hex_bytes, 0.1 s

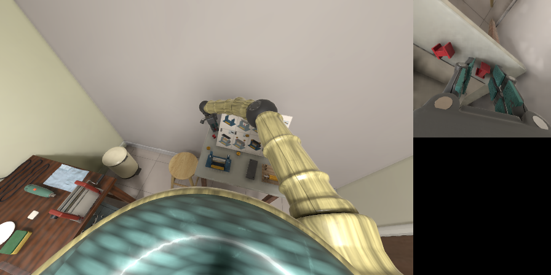R 70 831 764, 34 94 4, -10 0 99, 41. Camera 863, 0 78 62, 100 0 0

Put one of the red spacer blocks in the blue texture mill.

800800800800800800D84
